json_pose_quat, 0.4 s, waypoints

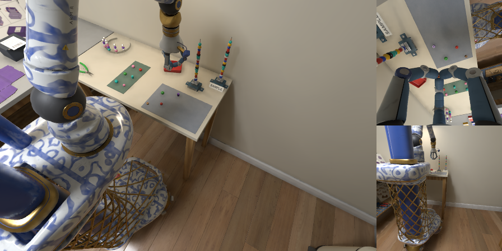R 475 -71 967, 0 0 -100, -62 79 0, 2, tips 0 -10 132, 8 5 132, -7 4 132. Base. Camera -58 -402 1479, 50 21 -84, 47 -88 6
{"arm": {"position": [0.475, -0.071, 0.967], "rotation": [0.001, 0.327, -0.945, 0.002], "gripper": 0.002, "thumb": [0.000, -0.010, 0.132], "index": [0.008, 0.005, 0.132], "middle": [-0.007, 0.004, 0.132]}, "base": [0.000, 0.000, 0.000]}

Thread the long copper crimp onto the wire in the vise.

{"arm": {"position": [0.533, -0.111, 1.036], "rotation": [0.000, 0.326, -0.945, 0.003], "gripper": 0.001, "thumb": [0.000, -0.010, 0.131], "index": [0.007, 0.005, 0.131], "middle": [-0.006, 0.003, 0.131]}}
